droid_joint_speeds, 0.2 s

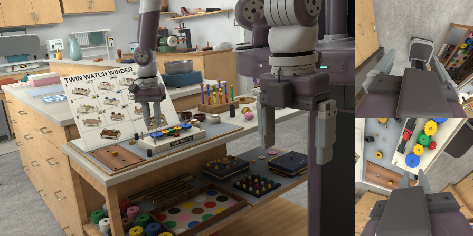R joints 46 30 41 94 0 14 96, 298 -438 111, 1 0 -100, -61 80 -1, 26. L joints -2 23 27 107 0 23 2, 405 175 195, 0 0 -100, 0 -100 0, 94. Torso joints 787. Base. Camera 842 469 401, -56 -79 -26, -79 60 -10

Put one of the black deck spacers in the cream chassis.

[-0.40, 0.11, -0.04, -0.11, -0.08, 0.04, 1.10, 0.72, 0.00, 0.00, 0.00, 0.00, 0.00, 0.00, 0.00, 0.00, 0.000, 0.000, 0.000, 0.00]
